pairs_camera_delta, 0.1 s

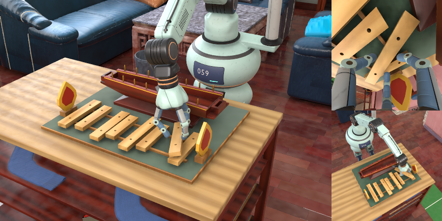R 38 63 1222, 20 91 37, 98 -14 -17, 54, tips 0 -35 147, 30 17 147, -30 18 147. Base. Camera 711, 1 -87 -49

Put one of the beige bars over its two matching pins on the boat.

position x=+3 y=+13 z=+5 rotation rx=-0.3 ry=+0.0 rz=-0.1 grip=-8 thumb thumb_x=+0 thumb_y=+3 thumb_z=+0 index index_x=-3 index_y=-2 index_z=+0 middle middle_x=+3 middle_y=-2 middle_z=+0 | base forward=+0 left=+0 turn_left=+0.0
